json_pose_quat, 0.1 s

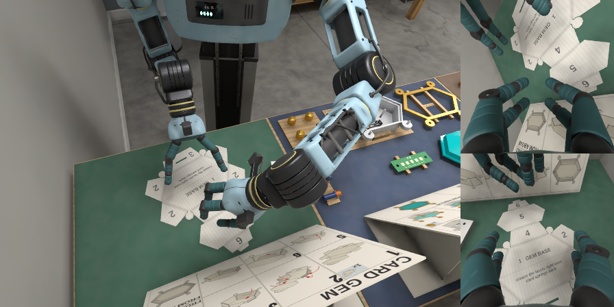R 448 -56 95, 65 21 -73, 31 -95 0, 112, tips 19 -66 131, 19 66 131, -19 66 131, -19 -66 131. L 559 2 126, -8 -57 -82, 11 81 -58, 24, tips 19 20 131, 19 -20 131, -19 -20 131, -19 20 131. Base. Camera 778 33 654, -57 -1 -82, -4 100 2
{"right": {"position": [0.448, -0.056, 0.095], "rotation": [0.057, -0.919, -0.145, -0.361], "gripper": 0.112, "thumb": [0.019, -0.066, 0.131], "index": [0.019, 0.066, 0.131], "middle": [-0.019, 0.066, 0.131], "ring": [-0.019, -0.066, 0.131]}, "left": {"position": [0.559, 0.002, 0.126], "rotation": [0.023, -0.066, -0.951, 0.301], "gripper": 0.024, "thumb": [0.019, 0.020, 0.131], "index": [0.019, -0.020, 0.131], "middle": [-0.019, -0.020, 0.131], "ring": [-0.019, 0.020, 0.131]}, "base": [0.000, 0.000, 0.000]}

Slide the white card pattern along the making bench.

{"right": {"position": [0.448, -0.056, 0.084], "rotation": [0.058, -0.919, -0.145, -0.362]}, "left": {"position": [0.559, 0.003, 0.116]}}
